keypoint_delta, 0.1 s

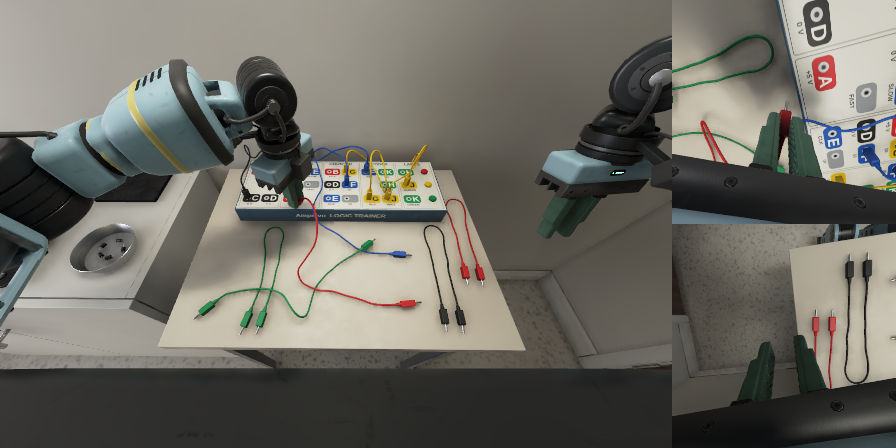R 351 307 215, 3 96 -29, -100 0 -9, 22. L -83 361 326, 5 100 -2, 47 -1 88, 11. Base. Head 0 54. Camera 1264, 0 81 59, 100 0 0

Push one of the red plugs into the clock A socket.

R500500500 L482496514513497484528497501 B500500500
